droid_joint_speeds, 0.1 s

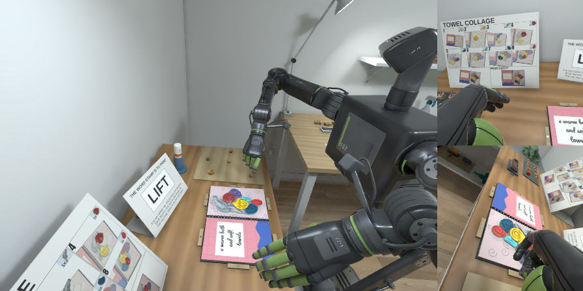R joints 106 62 -117 128 90 -36 0, 373 -134 922, 0 4 -100, 43 90 4, 29, tips 16 16 107, 16 78 108, 7 44 74, -10 40 66, -22 39 59. L joints 34 70 -7 123 74 -80 61, 449 298 1059, 11 -46 -88, -97 -25 1, 96, tips 15 12 123, 21 -106 124, 4 -106 125, -13 -107 122, -28 -104 102. Torso joints 391. Base. Camera 623 543 1454, -12 -85 -52, -99 12 3

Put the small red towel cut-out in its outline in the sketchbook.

[0.14, 0.92, 0.12, -0.01, 0.69, -0.47, -0.17, 0.70, 0.000, 0.000, 0.000, 0.000, 0.000, 0.000, 0.000, 0.000, 0.000, 0.000, 0.000, 0.000, 0.000, 0.000, 0.000, 0.01, -0.01, -0.01, -0.01, 0.00, 0.00, -0.01, 0.00, 0.000, 0.000, 0.000, 0.000, 0.000, 0.000, 0.000, 0.000, 0.000, 0.000, 0.000, 0.000, 0.000, 0.000, 0.000, 0.000, 0.000, 0.000, 0.00]
